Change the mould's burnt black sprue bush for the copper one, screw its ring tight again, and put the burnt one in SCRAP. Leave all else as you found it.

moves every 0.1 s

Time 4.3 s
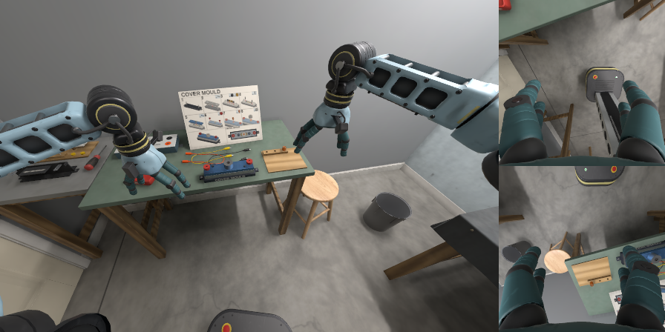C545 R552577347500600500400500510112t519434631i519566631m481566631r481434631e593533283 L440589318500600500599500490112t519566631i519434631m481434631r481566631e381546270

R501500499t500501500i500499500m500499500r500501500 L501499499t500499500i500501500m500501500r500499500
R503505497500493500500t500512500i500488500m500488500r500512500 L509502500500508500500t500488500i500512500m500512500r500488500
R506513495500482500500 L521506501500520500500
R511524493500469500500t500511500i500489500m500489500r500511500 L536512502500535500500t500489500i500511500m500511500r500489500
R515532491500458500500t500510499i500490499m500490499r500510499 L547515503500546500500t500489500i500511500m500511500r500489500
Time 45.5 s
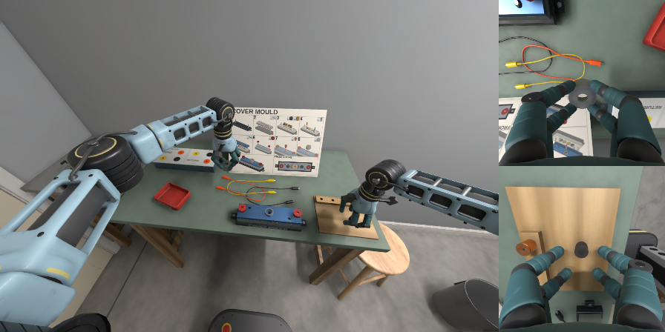C545 R589636322500600500490500401049t519466631i519532631m481526630r481474630e620557256 L477615367500600500401500514017t519517630i519484630m481485629r481516629e431557306

R502480518 Li504533480m504529483r504466479
R503484533 Li504533480m504529483r504466479
R505491545t500500501m500502501r500498501 Li504533480m504529483r504466479
R505496549 Li504533480m504529483r504466479
R504501542 Li504533480m504529483r504466479
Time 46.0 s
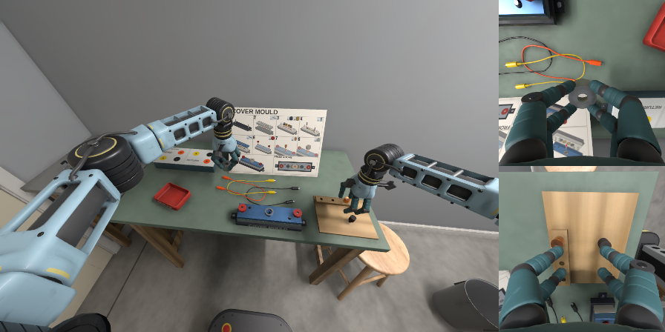C545 R591631334500600499490499401050t519467631i519533631m481533631r481467631e616557264 L477615367500600500401500514017t519517630i519484630m481485629r481516629e431557306

R503504532 Li504533480m504529483r504466479
R502504519 Li504533480m504529483r504466479
Li504533480m504529483r504466479
Li504533480m504529483r504466479
Li504533480m504529483r504466479
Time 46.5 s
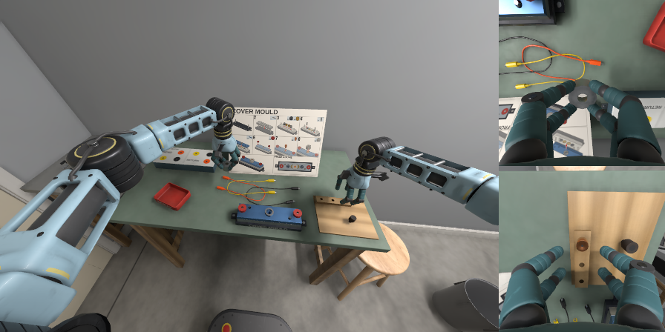C545 R592632343500600500490500401050t519467631i519533631m481533631r481467631e611558271 L477615367500600500401500514017t519517630i519484630m481485629r481516629e431557306

R499499499 Li504533480m505529483r504466479
Li504533480m505529483r504466479
R499500499t500506500i500494500m500494500r500506500 Li504533480m505529483r504466479
R499506498t500512500i500488500m500488500r500512500 Li504533480m505529483r504466479
R499513498t500513500i500488500m500487500r500513500 Lt497482492i504533480m505529483r504466479
R499517498t500513500i500488500m500487500r500513500 Li504533480m505529483r504466479
R499517498t500513500i500488500m500487500r500513500 Li505533480m505529483r504466479
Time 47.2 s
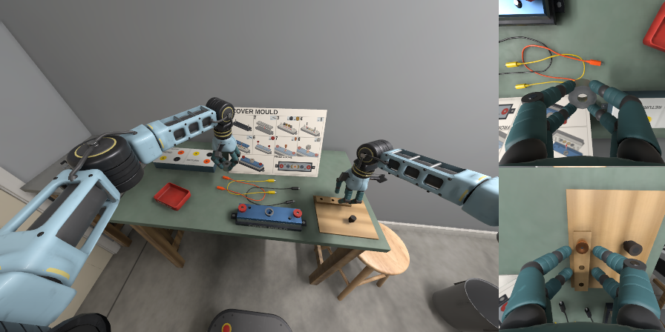C545 R591635343500600500490500401026t519480632i519522631m481521632r481479632e611559271 L477615367500600500401500514017t519517630i519484630m481485629r481516629e431557306

Rt500506500i500489500m500494500r500506500 Li505533480m505529483r504466479
R499506498t500504500i500495500m500494500r500506500 Li505533480m505529483r504466479
Rt500507497i500492497m500493497r500507497 Li505533480m505529483r504466479
Rt500517492i500479489m500479489r500521489 Li505533480m505529483r504466479
Rt500525486i500467480m500469480r500531480 Li505533480m505529483r504466479
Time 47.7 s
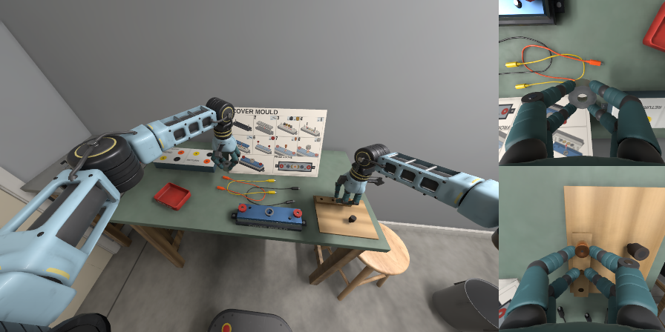C545 R591638343500600500490500401014t519486631i519516631m481508629r481492629e610560271 L477615367500600500401500514017t519517630i519484630m481485629r481516629e431557306

R500500499t500526485i500464477m500471480r500529480 Li505533480m505529483r504466479
Rt500525487m500474483r500526483 Li505533480m505529483r504466479
Li505533480m505529483r504466479
Li505533480m505529483r504466479
Li505533480m505529483r504466479
Li505533480m505529483r504466479
Li505533480m505529483r504466479
R500498499 Li505533480m505529483r504466479
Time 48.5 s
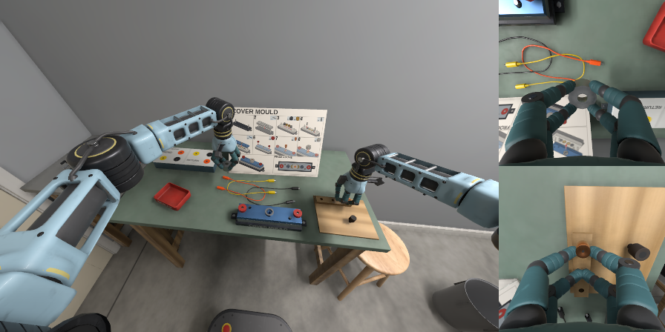C545 R591638343500600500490500401012t519487630i519516631m481505628r481495628e610560271 L477615367500600500401500514017t519517630i519484630m481485629r481516629e431557306

R500487499 Li505533480m505529483r504466479
R499474499 Li505533480m505529483r504466479
R498458498 Li505533480m505529483r504466479
R494450497e504479498 Li505533480m505529483r504466479
R480451494 Li505533480m505529483r504466479
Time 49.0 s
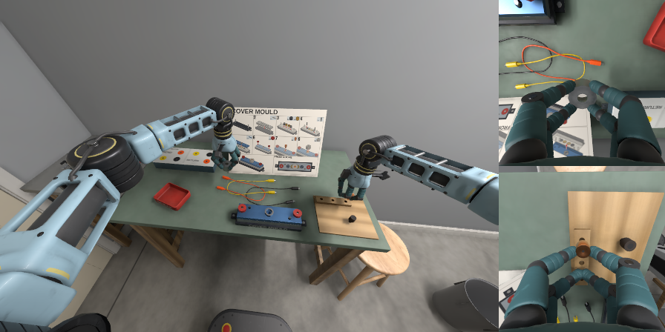C545 R591629343500600500490500401012t519487630i519516631m481505628r481495628e612557270 L477615367500600500401500514017t519517630i519484630m481485629r481516629e431557306

R463458491 Li505533480m505529483r504466479
R445472488 Li505533480m505529483r504466479
R434484485 Li505533480m505529483r504466479
R427493483 Li505533480m505529483r504466479
R424497482 Li505533480m505529483r505466479
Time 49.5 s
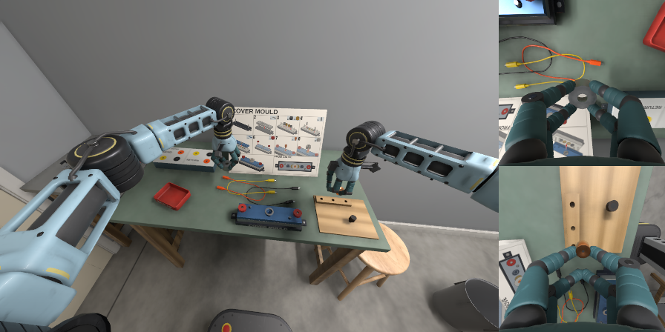C545 R572618339500600500490500401012t519487630i519516631m481505628r481495628e610551272 L477614367500600500401500514017t519517630i519484630m481485629r481516629e431557306

R423499482 Li505533480m505529483r505466479
R423499482 Li505533480m505529483r505466479
R423499482e467497527 Li505533480m505529483r505466479
R424499482 Li505533480m505529483r505466479e502497500
R424499482t500523488i500463476 Li505533480m505529483r505466479
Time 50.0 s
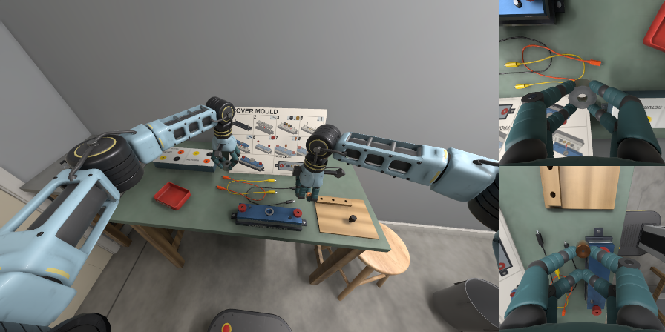C545 R546617333500600500490500401012t519487630i519516631m481505628r481495628e599550282 L477614367500600500401500514017t519517630i519484630m481485629r481516629e431556306

R425500483 Li505533480m505529483r505466479
R427502483 Li505533480m505529483r505466479
R434507485 Li505533480m505529483r505466479
R451514488 Li505533480m505529483r505466479
R470520492 Li505533480m505529483r505466479
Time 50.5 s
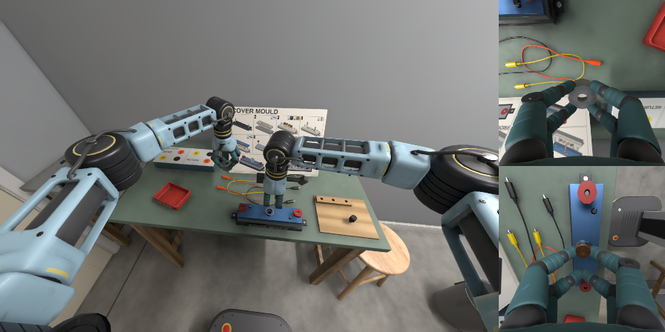C545 R517619327501600500490500401012t519487630i519516631m481505628r481495628e583551291 L478614367500600500401500514017t519517630i519484630m481485629r481516629e432555306

R486517495 Li505533480m505529483r505466479
Li505533480m505529483r505466479
Li505533480m505529483r505466479
Li505533480m505529483r505466479
Li505533480m505529483r505466479
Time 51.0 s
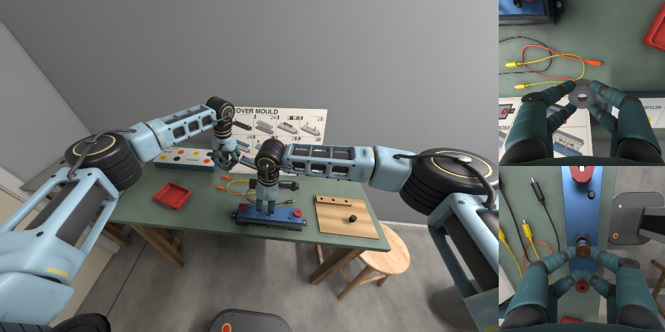C545 R513623326500600500490500401012t519487630i519516631m481505628r481495628e580553292 L478614367500600500401500514017t519517630i519484630m481485629r481516629e432555306

Li505533480m505529483r505466479
Li505533480m505529483r505466479
Li505533480m505529483r505466479
R501500499 Li505533480m505529483r505466479
R502500499 Li505533480m505529483r505466479
Li505533480m505529483r505466479
Li505533480m505529483r505466479
Li505533480m505529483r505466479
Li505533480m505529483r505466479
Li505533480m505529483r505466479
Li505533480m505529483r505466479
R500500499 Li505533480m505529483r505466479
R499502499 Li505533480m505529483r505466479
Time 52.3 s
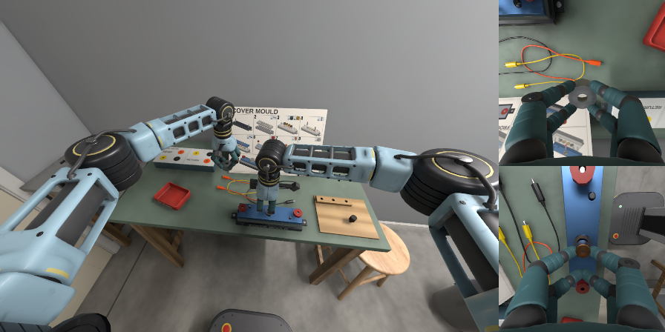C545 R513624326500600500490500401012t519487630i519516631m481505628r481495628e580554291 L478614367500600500401500514017t519517630i519484630m481485629r481516629e432555306

R498505499 Li505533480m505529483r505466479
R497506498 Li505533480m505529483r505466479
R498507498 Li505533480m505529483r505466479
R498507498 Li505533480m505529483r505466479
R499507499 Li505533480m505529483r505466479
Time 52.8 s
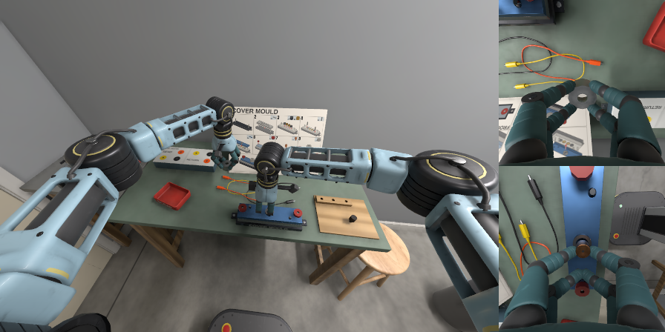C545 R512626326500600500490500401012t519487630i519516631m481505628r481495628e579555292 L478614367500600500401500514017t519517630i519484630m481485629r481516629e432555306

R500507499 Li505533480m505529483r505466479
R501507499 Li505533480m505529483r505466479
R501508499t500522489i500462475 Li505533480m505529483r505466479
R501509500 Li505533480m505529483r505466479
R501509500 Li505533480m505529483r505466479
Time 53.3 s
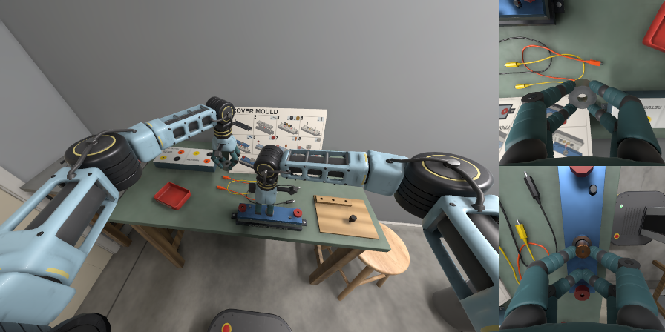C545 R512628326500600500490500401012t519487630i519516631m481505628r481495628e579556292 L478614367500600500401500514017t519517630i519484630m481485629r481516629e432556306

R501499499 Li505533480m505529483r505466479
R501497499 Li505533480m505529483r505466479
Li505533480m505529483r505466479
Li505533480m505529483r505466479
Li505533480m505529483r505466479
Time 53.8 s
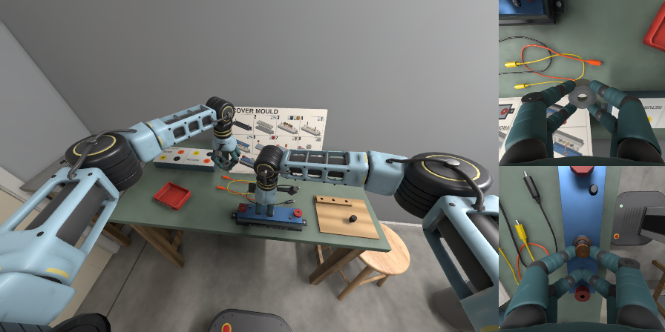C545 R512628326500600500490500401012t519487630i519515631m481505628r481495628e579556292 L478614367500600500401500514017t519517630i519484630m481485629r481516629e432555306

Li505533480m505529483r505466479
Rt500516493i500474486m500483489r500517489 Li505533480m505529483r505466479
R500497499t500504499i500493498m500496498r500504498 Li505533480m505529483r505466479
R500496499t500498500i500502500m500502500r500498500 Li505533480m505529483r505466479
R500495499t500496500i500503500m500503500r500497500 Li505533480m505529483r505466479
R501494498t500494500i500506500m500508501r500492501 Li505533480m505529483r505466479
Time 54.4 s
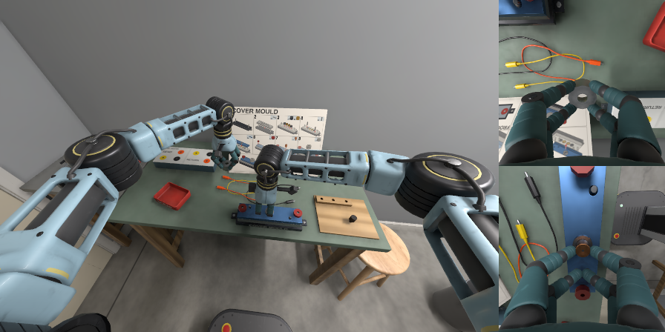C545 R512628326500600500490500401018t519484631i519518631m481507628r481493628e579556292 L478614367500600500401500514017t519517630i519484630m481485629r481516629e431555306

R502489496t500493500i500506500m500510502r500490502 Li505533480m505529483r505466479
R502486492t500496500i500503500m500511502r500489502 Li505533480m505529483r505466479
R501488487i500500499m500508502r500492502 Li505533480m505529483r505466479
R500493483m500505501r500495501 Li505533480m505529483r505466479
R499498485i500499500m500503501r500497501 Li505533480m505529483r505466479
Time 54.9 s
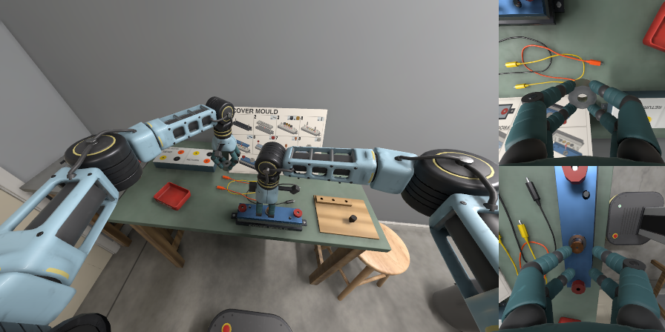C545 R513624323500600500490500401027t519479631i519522631m481519630r481481630e581554291 L478614367500600500401500514017t519517630i519484630m481485629r481516629e432555306

R500503489i500499500 Li505533480m505529483r505466479
R500510493 Li505533480m505529483r505466479
R500515496 Li505533480m505529483r505466479
R500517497m500501500r500499500 Li505533480m505529483r505466479
R500519498t499500501 Li505533480m505529483r505466479
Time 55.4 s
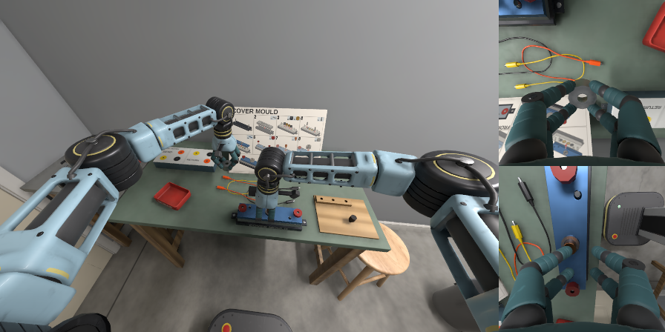C545 R513626321500600501490501401026t519479630i519521631m481520631r481480631e581555292 L478614367500600500401500514017t519517630i519484630m481485629r481516629e432556306

R500517498t499500501 Li505533480m505529483r505466479
Rt499500502 Li505533480m505529483r505466479
Li505533480m505529483r505466479
Rt500498503 Li505533480m505529483r505466479
Li505533480m505529483r505466479
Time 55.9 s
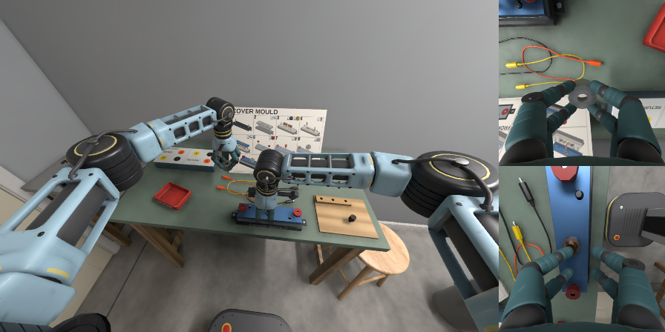C545 R513627322502600503490503401024t519481630i519521631m481521631r481479631e581555292 L478614368500600500401500514017t519517630i519484630m481485629r481516629e432556307

Li505533480m505529483r505466479
R500509497t499486503i500510500m500510500r500490500 Li505533480m505529483r505466479
R500499497t499481503i500512500m500512500r500488500 Li505533480m505529483r505466479
R504487498t499479503 L503499497i505533480m505529483r505466479
R516475500t500479502 L511500488i505533480m505529483r505466479
R531467501t500492500 L522499476i505533480m505529483r505466479
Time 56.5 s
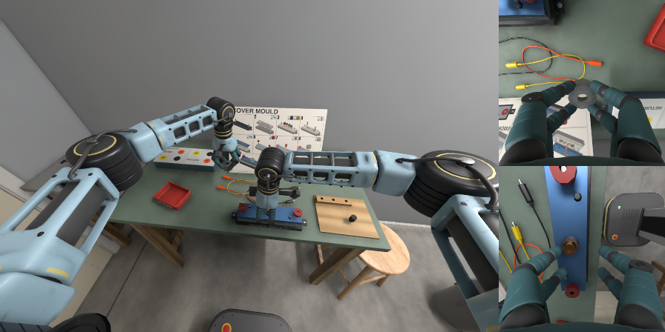C545 R514624321501600501490501401054t518461633i519532631m481532631r481468631e583554291 L479614367500600500401500514017t519517630i519484630m481485629r481516629e432555306

R548472499t501504499 L533499462i505533480m505529483r505466479
R561483498t500508499 L542498453i505533480m505529483r505466479
R569493499 L546500449i505533480m505529483r505466479
R572498501 L548501448i505533480m505529483r505466479
R572500501e543497465 L549501447i505533480m505529483r505466479
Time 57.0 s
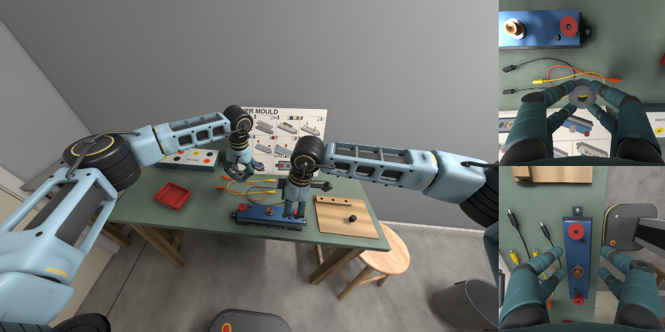C545 R535618321499600500490500401051t518466631i519533631m481533631r481467631e600551281 L493614351499600501401499514017t519517630i519484630m481485629r481516629e431556306

R572500501 L549501446i505533480m505529483r505466479
R572499500 L549500445i505533480m505529483r505466479
R572499500 L547503447i505533480m505529483r505466479
R572500500 L542510453i505533480m505529483r505466479
R571501501 L534518461i505533480m505529483r505466479
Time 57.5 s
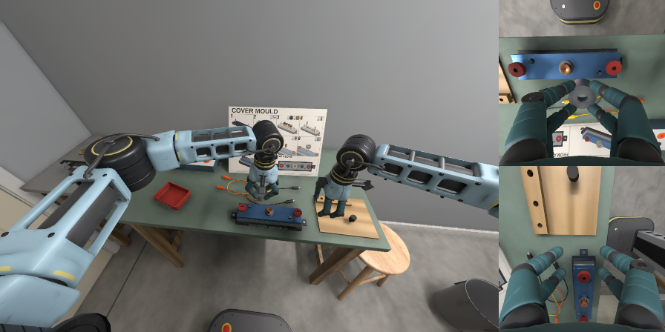C545 R563617322499600500490500401050t518466631i519533631m481533631r481467631e615550266 L512615331499600500401499514017t519517630i519484630m481485629r481516629e439556307

R569505501 L522524474i505533480m505529483r505466479
R563511501 L511524485i505533480m505529483r505466479
R551523500 L504518493i505533480m505529483r505466479
R537532499 Li505533480m505529483r505466479
R522535499 Li505533480m505529483r505466479
